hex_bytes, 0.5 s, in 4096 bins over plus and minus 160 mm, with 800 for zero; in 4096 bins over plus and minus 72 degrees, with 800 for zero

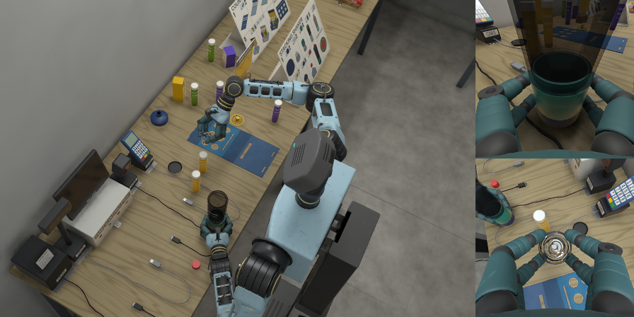R -4 1510 1067, -41 78 -47, -71 5 70, 22, tips 19 -18 131, 19 20 130, -19 20 130, -19 -19 131. L 37 1695 813, -12 26 96, 99 0 13, 58, tips 19 43 130, 19 -31 131, -19 -31 131, -19 44 131. Base. Camera 1737, 6 84 54, 100 -7 0

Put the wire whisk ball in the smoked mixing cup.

69C20471086C919749EED8008008008008008008008008008008008008008008008008008009D280080080080D7FF80D80D801800800800800800800800
